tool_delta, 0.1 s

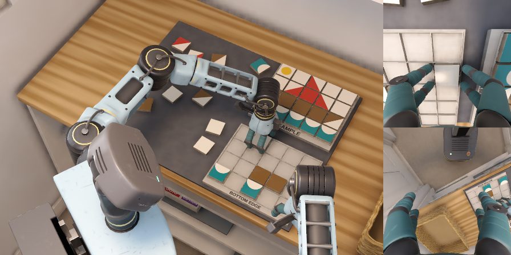R 186 1175 507, 0 100 0, -50 0 87, 112, tips 19 -66 131, 19 66 131, -19 66 131, -19 -66 131. L 151 1469 932, 0 100 0, 53 0 85, 53, tips 18 35 130, 19 -35 131, -19 -34 131, -19 34 131. Base. Camera 1509, -3 83 55, 100 4 0

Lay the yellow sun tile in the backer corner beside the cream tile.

R500500500500500500500 L512504483500500500499t500500500m500500500r500500500
